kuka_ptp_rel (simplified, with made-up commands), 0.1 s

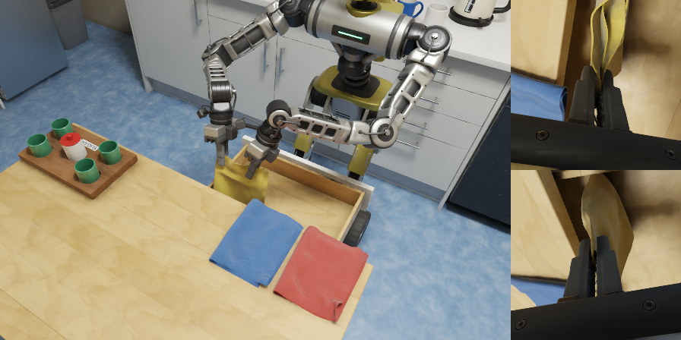R joints 49 40 -49 97 -123 82 129, 526 -184 856, 32 21 -92, -94 -1 -33, 4. L joints 56 -3 -57 73 36 -87 -34, 526 -85 856, 32 -21 -93, -95 -1 -33, 5. Torso joints 378. Base. Camera 1186 333 1691, -59 -36 -72, -53 85 1

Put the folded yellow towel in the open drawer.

R: PTP_REL {A1 -1.78, A2 0.77, A3 -0.13, A4 1.04, A5 -0.42, A6 -1.38, A7 0.11}
R: GRIP(0.0)
L: PTP_REL {A1 -1.61, A2 0.59, A3 -0.73, A4 1.40, A5 -0.87, A6 0.69, A7 0.92}
L: GRIP(0.0)
